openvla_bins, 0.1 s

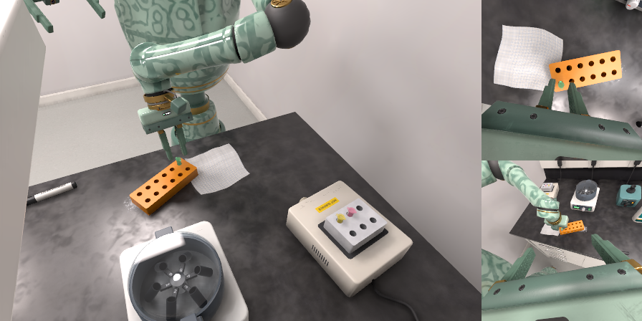R -361 -311 633, 62 78 5, -63 53 -57, 110. L -157 -20 712, 16 87 47, -88 34 -32, 26. Camera 540, -2 -72 -69

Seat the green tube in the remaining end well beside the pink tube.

128 128 128 128 128 128 255 128 131 131 128 128 128 59
